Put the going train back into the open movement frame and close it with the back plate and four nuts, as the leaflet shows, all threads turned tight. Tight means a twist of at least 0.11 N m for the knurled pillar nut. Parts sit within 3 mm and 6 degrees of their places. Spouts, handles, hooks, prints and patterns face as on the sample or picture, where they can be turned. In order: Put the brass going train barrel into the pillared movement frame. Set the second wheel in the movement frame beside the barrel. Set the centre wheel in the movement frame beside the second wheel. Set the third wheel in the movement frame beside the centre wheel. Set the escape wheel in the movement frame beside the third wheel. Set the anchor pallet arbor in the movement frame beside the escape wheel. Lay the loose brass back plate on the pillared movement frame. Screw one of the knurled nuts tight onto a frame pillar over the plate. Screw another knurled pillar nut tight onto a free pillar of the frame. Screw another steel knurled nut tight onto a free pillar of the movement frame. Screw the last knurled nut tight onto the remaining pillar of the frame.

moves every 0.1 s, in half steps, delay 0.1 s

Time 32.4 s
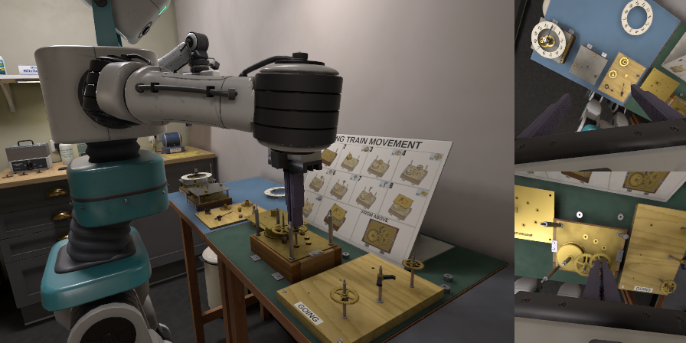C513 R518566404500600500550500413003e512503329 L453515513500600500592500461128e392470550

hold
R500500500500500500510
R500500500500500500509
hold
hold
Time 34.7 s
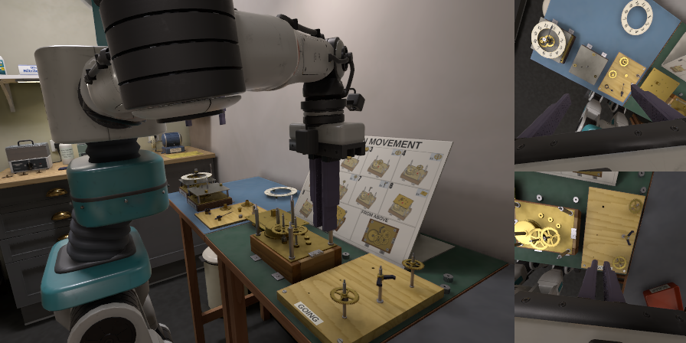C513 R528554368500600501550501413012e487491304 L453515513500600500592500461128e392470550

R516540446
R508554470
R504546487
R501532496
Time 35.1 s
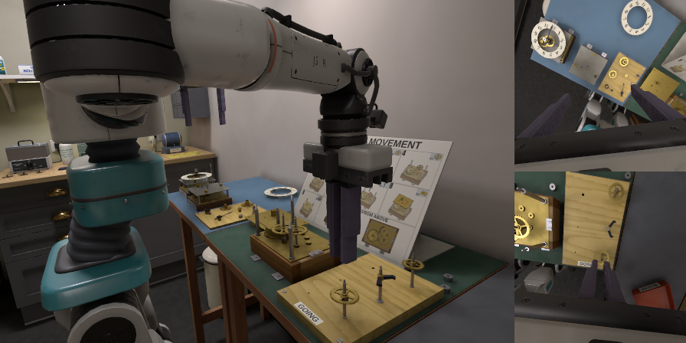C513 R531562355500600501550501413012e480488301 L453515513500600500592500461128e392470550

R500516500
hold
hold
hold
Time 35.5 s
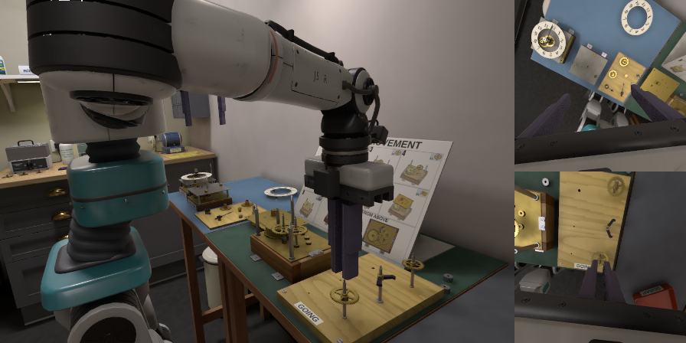C513 R531567355500600500550500413012e480488301 L453515513500600500592500461128e392470550

R500508500
R500516500
R500524500
R500528500
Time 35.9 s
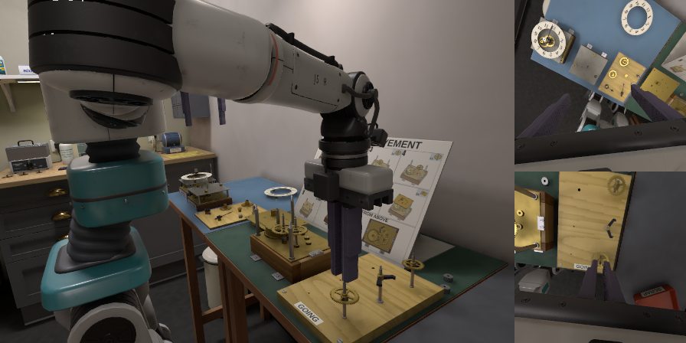C513 R531568355500600500550500413012e480488301 L453515513500600500592500461128e392470550

R500526502
R500520500
R500510500
hold
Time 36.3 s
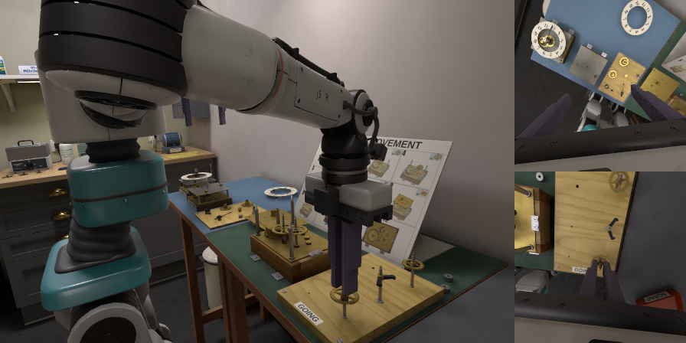C513 R531574355500600500550500413012e481489301 L453515513500600500592500461128e392470550

hold
R500500500500500500488
hold
hold
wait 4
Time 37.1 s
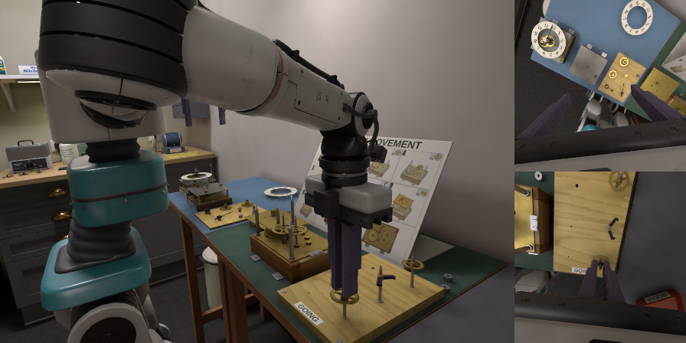C513 R531574355500600500550500413011e482489301 L453515513500600500592500461128e392470550

hold
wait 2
R500490500
R500476500
R500454500
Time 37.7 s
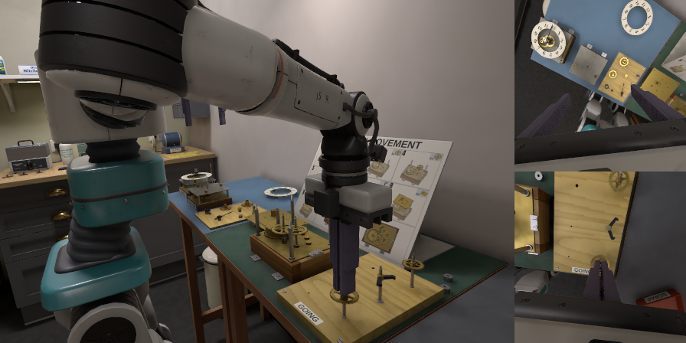C513 R531573355500600500550500413003e481489301 L453515513500600500592500461128e392470550

R500434500
R500414500
R500404502e502506500
R498410513e516512507
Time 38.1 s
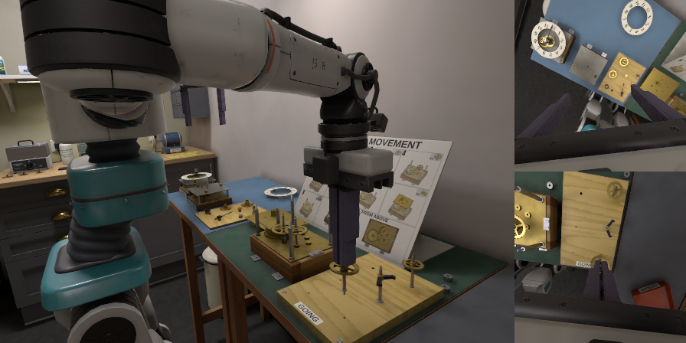C513 R531559355500600500550500413003e479488300 L453515513500600500592500461128e392470550

R496424531
R493450558
R489474580
R488490594
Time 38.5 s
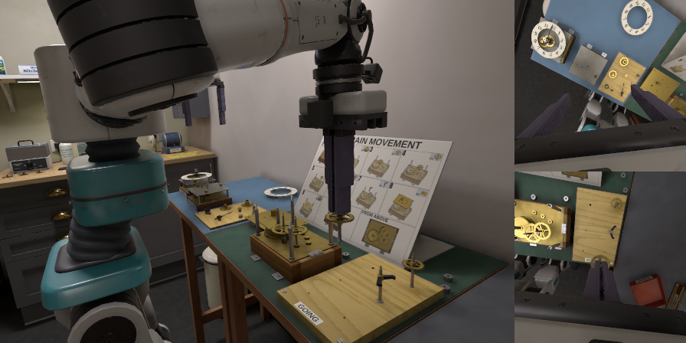C513 R530542364500600500550500413003e490491306 L453515513500600500592500461128e392470550

R488498602500500500500
R486500605
R486502605e570512574
R487506600e562508575
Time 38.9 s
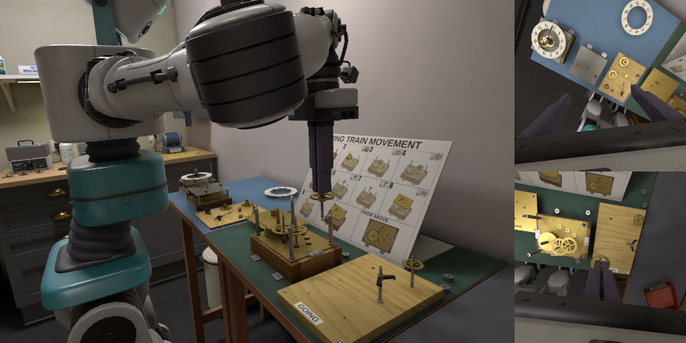C513 R528541384500600499550499413003e503494317 L453515513500600500592500461128e392470550

R488514592
R491534569
R494554544
R496564521
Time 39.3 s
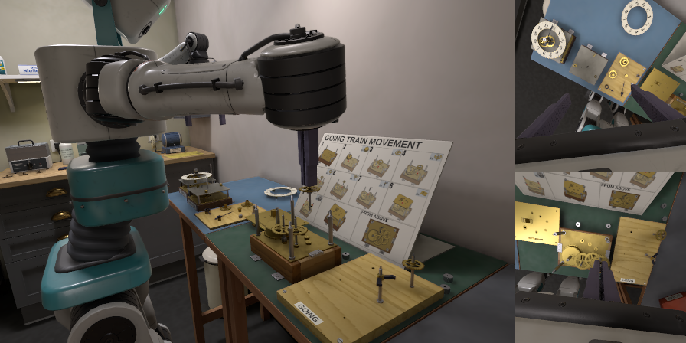C513 R526545404500600499550499413003e515497332 L453515513500600500592500461128e392470550

R499562506
R500550500
R500532498
R500516498
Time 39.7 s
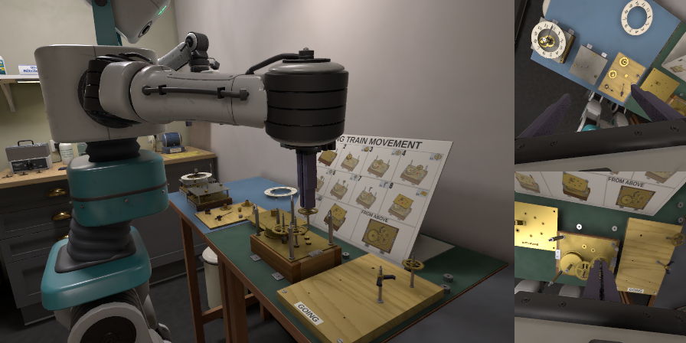C513 R525558407500600500550500413003e515502333 L453515513500600500592500461128e392470550

hold
hold
hold
R500506500
R500512500
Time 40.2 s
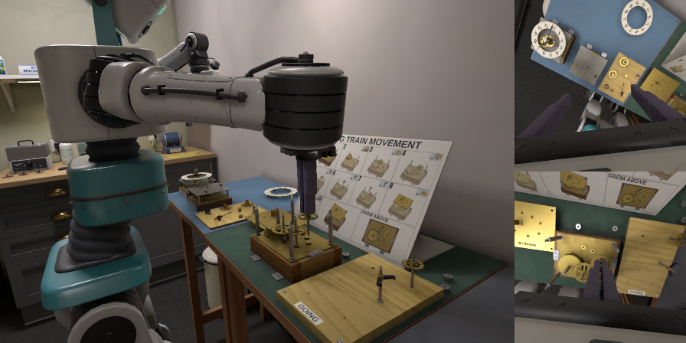C513 R525560406500600500550500413003e514503333 L453515513500600500592500461128e392470550

R498514500
R498514500
R500514500
R500510500
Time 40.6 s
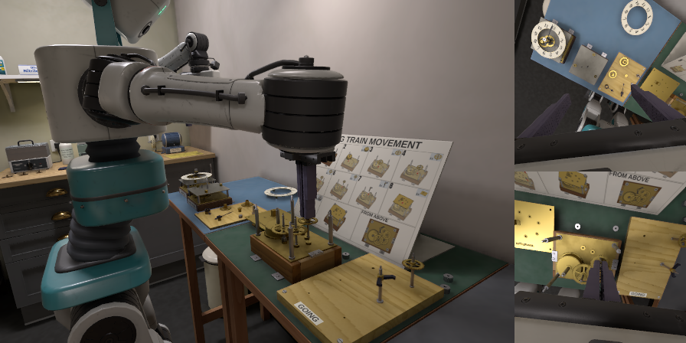C513 R525563407500600500550500413003e514503333 L453515513500600500592500461128e392470550

R500508500
R500508500
hold
hold
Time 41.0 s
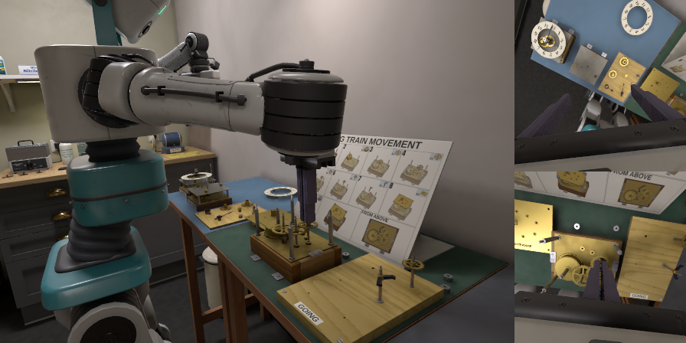C513 R525565407500600500550500413003e514504332 L453515513500600500592500461128e392470550

hold
R500500500500500500510
R500500500500500500509
hold
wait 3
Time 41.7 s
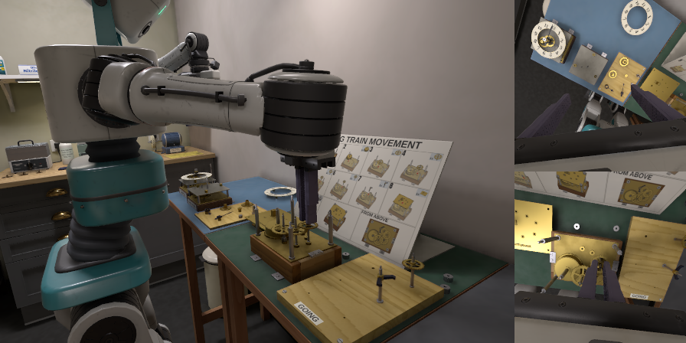C513 R525566407500600500550500413012e514504332 L453515513500600500592500461128e392470550

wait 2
R500488500
R500474500
R504456497
R509448494
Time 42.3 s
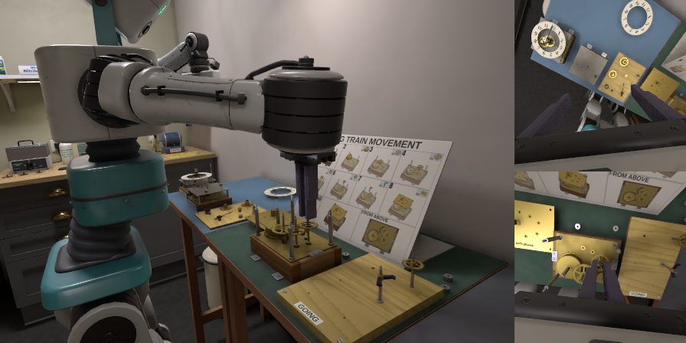C513 R525562406500600500550500413012e514503333 L453515513500600500592500461128e392470550

R525460481
R540478468500502500500
R560490453500504500500
R574498443498506500500
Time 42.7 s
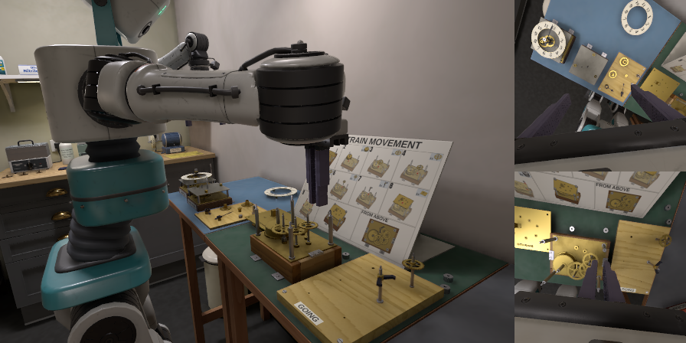C513 R532554401500600500549500413012e513500330 L453515513500600500592500461128e392470550

R579502437498506500500e485486474
R581500435500504498500
R581498437500504498500
R579502437500504498500
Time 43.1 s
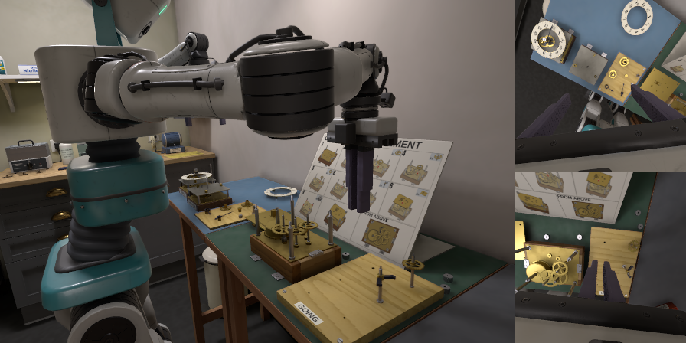C513 R549554387500600500545500411012e510498325 L453515513500600500592500461128e392470550

R572510443500504498500
R564522451500504498500
R546540466
R527554480498502498500
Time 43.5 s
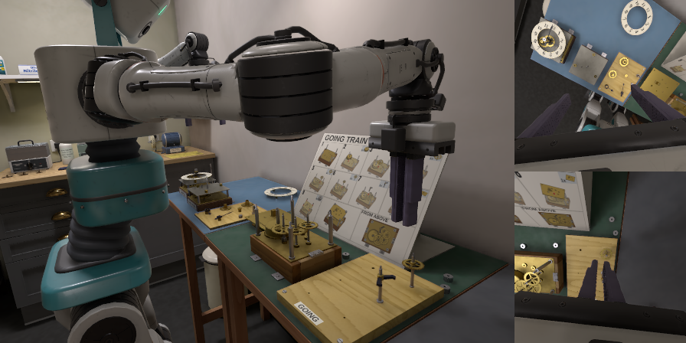C513 R565559374500600500543500410012e509499324 L453515513500600500592500461128e392470550

R511548492
R504534497
R500516500
hold
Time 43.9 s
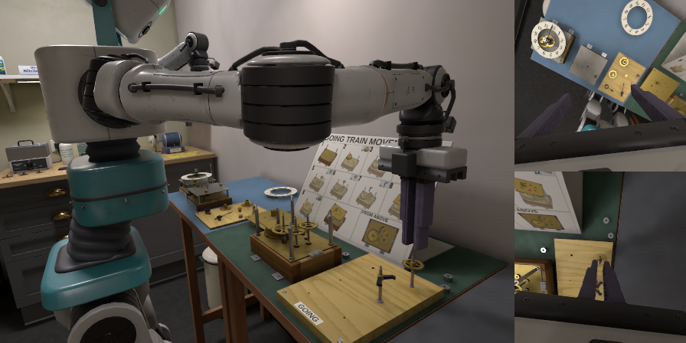C513 R567566373500600499542499409012e509501325 L453515513500600500592500461128e392470550

hold
R500512500
R500526500
R500530500
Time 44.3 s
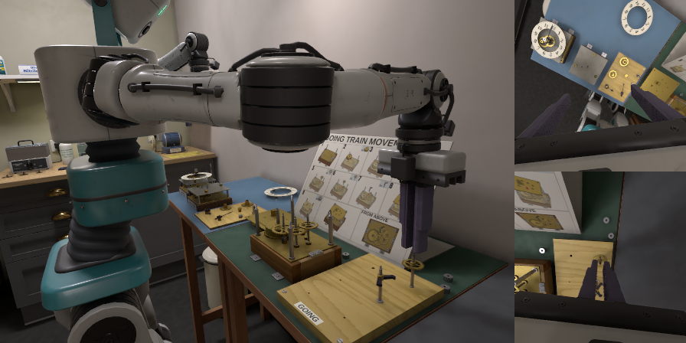C513 R567568373500600499542499409012e509501325 L453515513500600500592500461128e392470550

R500526500
R500514500
R500504500
hold
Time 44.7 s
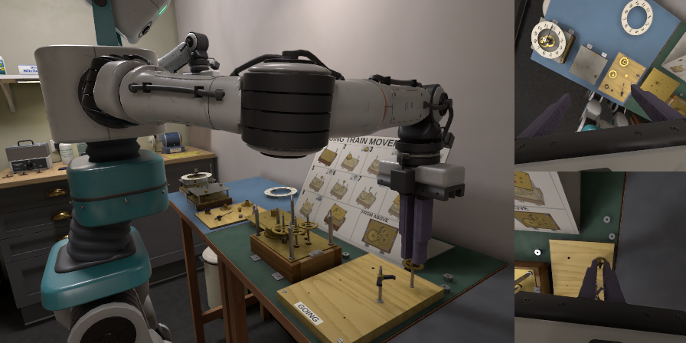C513 R567573373500600499542499409012e509503325 L453515513500600500592500461128e392470550

R500500500502500500488
hold
hold
hold
hold
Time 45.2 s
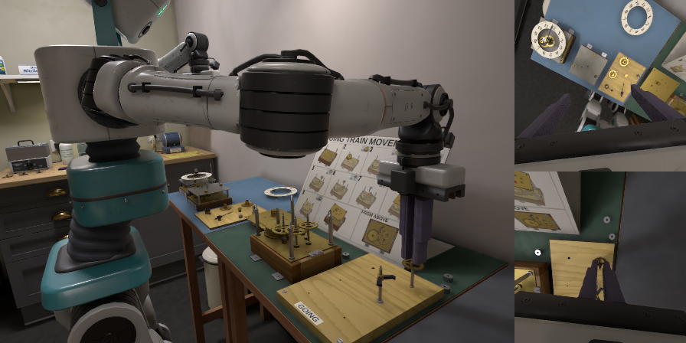C513 R567573373500600500542500409004e509503324 L453515513500600500592500461128e392470550

hold
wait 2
R500490500
R500478500
R500458500
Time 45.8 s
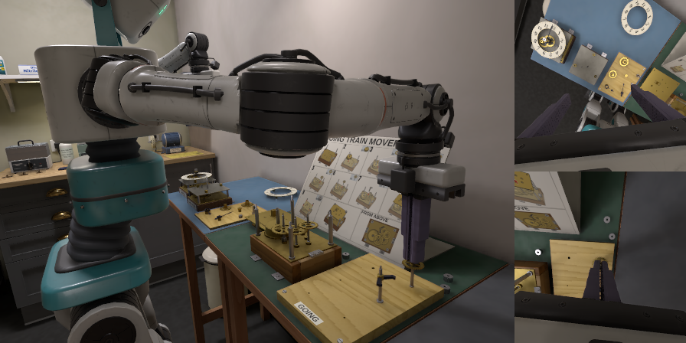C513 R567572373500600500542500409003e509502324 L453515513500600500592500461128e392470550

R500440500
R500420500
R498408502e510472508
R493410507
